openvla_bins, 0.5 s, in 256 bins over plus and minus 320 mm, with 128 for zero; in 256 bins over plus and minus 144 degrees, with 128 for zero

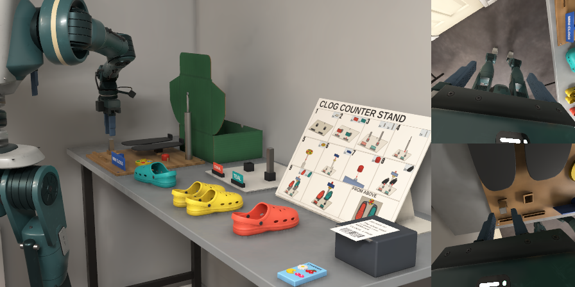R -379 -43 2150, 0 98 22, 49 19 -85, 34. L -604 -157 1810, 1 98 21, 99 2 -14, 110. Base. Camera 1294, -1 -98 -21

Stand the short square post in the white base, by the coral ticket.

128 143 132 128 128 128 79 128 128 128 128 128 128 255 128 128 128
